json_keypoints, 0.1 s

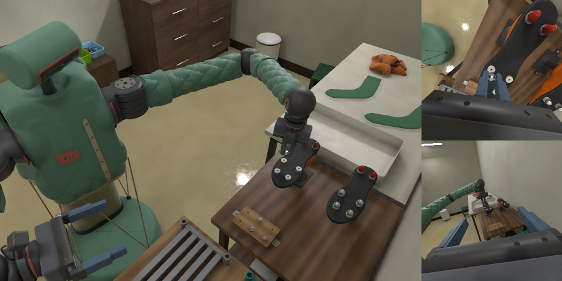R 621 -82 406, 17 98 -7, 98 -17 9, 110. L 620 525 199, 0 0 -100, 90 43 0, 15. Camera 969 -133 928, -54 48 -70, 66 75 1
{"right": {"points": [599.9, -199.9, 414.8, 556.9, -71.2, 400.6, 684.6, -92.8, 411.7]}, "left": {"points": [620.0, 525.2, 319.2, 635.8, 532.4, 199.2, 604.3, 517.5, 199.2]}}

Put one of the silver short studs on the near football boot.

{"right": {"points": [599.9, -200.0, 414.7, 556.8, -71.2, 400.6, 684.5, -93.0, 411.8]}, "left": {"points": [619.7, 524.6, 313.3, 631.7, 530.0, 193.3, 607.9, 518.7, 193.3]}}
